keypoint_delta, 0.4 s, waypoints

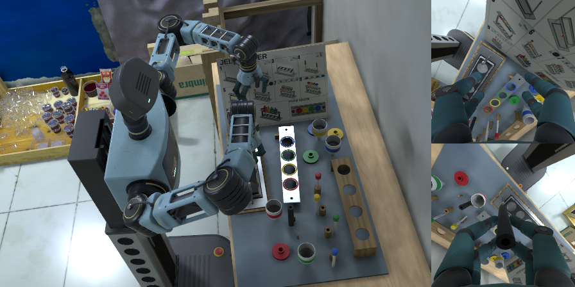R -74 1317 956, 0 100 1, -76 -1 65, 13, tips 19 -13 131, 19 16 131, -19 5 128, -19 -6 128. L -57 1361 1272, 0 100 0, 78 -1 62, 67, tips 18 42 131, 19 -42 131, -19 -41 131, -19 42 131. Base. Camera 1601, -11 79 61, 99 14 0

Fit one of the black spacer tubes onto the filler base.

R501549497488500511506499495t500512495i500479491m500491495r500508496 L500500500497500497504500503i500500500m500500500r500500500 B500500500
